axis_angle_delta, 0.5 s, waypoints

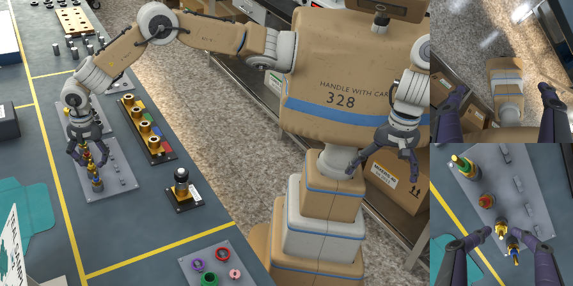R 233 -734 52, -1 0 -100, -10 99 0, 33, tips 0 -25 146, 0 25 147. L 282 31 192, 0 0 -100, 0 -100 0, 126, tips 0 75 146, 0 -74 147. Base. Camera 1032 -276 828, -77 -10 -63, -16 99 4

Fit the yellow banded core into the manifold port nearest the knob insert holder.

right position: 0.0 0.0 -1.3; rotation: 0.59 -0.81 0.02 0.5; gripper: 3.2; thumb: 0.0 0.3 0.0; index: 0.0 -0.2 0.0
left position: 0.0 0.0 0.0; rotation: -0.74 -0.62 0.26 0.1
base: 0.0 0.0 0.0
